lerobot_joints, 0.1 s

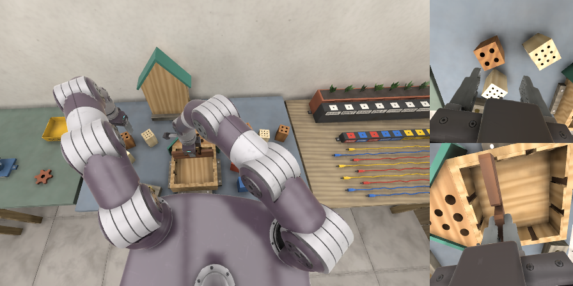R joints -47 66 9 73 -4 33 131, 393 154 954, 1 -4 -100, -99 -16 0, 11. L joints 37 60 22 58 0 40 -37, 462 493 977, 0 0 -100, -1 -100 0, 65. Torso joints 894. Base. Camera 9 13 1752, 49 5 -87, 11 -99 0
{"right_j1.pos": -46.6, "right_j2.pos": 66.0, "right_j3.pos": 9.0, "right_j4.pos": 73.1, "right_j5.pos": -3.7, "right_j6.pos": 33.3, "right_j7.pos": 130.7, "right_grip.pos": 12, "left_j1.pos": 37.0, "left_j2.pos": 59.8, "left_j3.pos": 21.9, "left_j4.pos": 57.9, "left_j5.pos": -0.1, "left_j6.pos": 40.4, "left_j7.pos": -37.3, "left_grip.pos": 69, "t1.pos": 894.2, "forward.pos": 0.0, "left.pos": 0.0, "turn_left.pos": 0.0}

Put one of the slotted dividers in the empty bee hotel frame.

{"right_j1.pos": -46.7, "right_j2.pos": 67.0, "right_j3.pos": 9.2, "right_j4.pos": 72.4, "right_j5.pos": -3.4, "right_j6.pos": 32.5, "right_j7.pos": 130.5, "right_grip.pos": 0, "left_j1.pos": 37.0, "left_j2.pos": 59.8, "left_j3.pos": 21.9, "left_j4.pos": 58.0, "left_j5.pos": 0.0, "left_j6.pos": 40.4, "left_j7.pos": -37.4, "left_grip.pos": 69, "t1.pos": 894.2, "forward.pos": 0.0, "left.pos": 0.0, "turn_left.pos": 0.0}
